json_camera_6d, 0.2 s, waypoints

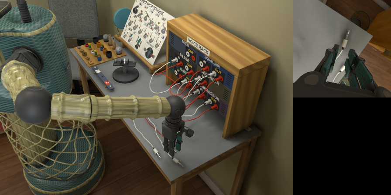R 109 212 1225, 3 77 64, -72 46 -52, 28. Camera 1827, -3 -76 -65
{"arm": {"position": [0.109, 0.212, 1.225], "rotation": [0.691, 0.444, -0.570, -0.722, 0.461, -0.517], "gripper": 0.028}}

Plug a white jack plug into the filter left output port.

{"arm": {"position": [0.109, 0.238, 1.247], "rotation": [0.692, 0.444, -0.569, -0.721, 0.461, -0.517], "gripper": 0.028}}
